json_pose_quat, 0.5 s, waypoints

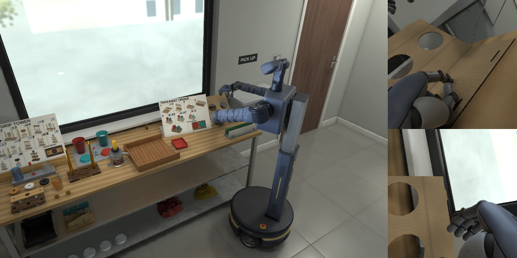R 602 -376 1019, 26 -50 -82, 96 20 18, 40, tips 15 19 125, 21 74 126, 4 74 125, -13 75 122, -27 77 109. L 532 -210 804, 7 -39 -92, -38 84 -38, 0, tips 33 -79 94, 29 -111 121, 6 -40 64, -10 -37 59, -22 -38 54. Base. Camera -381 1742 2041, 45 -73 -51, -85 -53 1
{"right": {"position": [0.602, -0.376, 1.019], "rotation": [0.276, 0.622, 0.725, -0.109], "gripper": 0.040, "thumb": [0.015, 0.019, 0.125], "index": [0.021, 0.074, 0.126], "middle": [0.004, 0.074, 0.125], "ring": [-0.013, 0.075, 0.122], "little": [-0.027, 0.077, 0.109]}, "left": {"position": [0.532, -0.210, 0.804], "rotation": [0.007, 0.197, -0.960, 0.201], "gripper": 0.000, "thumb": [0.033, -0.079, 0.094], "index": [0.029, -0.111, 0.121], "middle": [0.006, -0.040, 0.064], "ring": [-0.010, -0.037, 0.059], "little": [-0.022, -0.038, 0.054]}, "base": [0.000, 0.000, 0.000]}

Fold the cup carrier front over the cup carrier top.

{"right": {"position": [0.628, -0.423, 1.026], "rotation": [0.144, 0.742, 0.650, -0.082], "middle": [0.004, 0.074, 0.126], "little": [-0.027, 0.077, 0.110]}, "left": {"position": [0.532, -0.209, 0.797], "rotation": [0.007, 0.199, -0.962, 0.189], "thumb": [0.033, -0.077, 0.094], "index": [0.027, -0.102, 0.124], "ring": [-0.010, -0.038, 0.058]}}
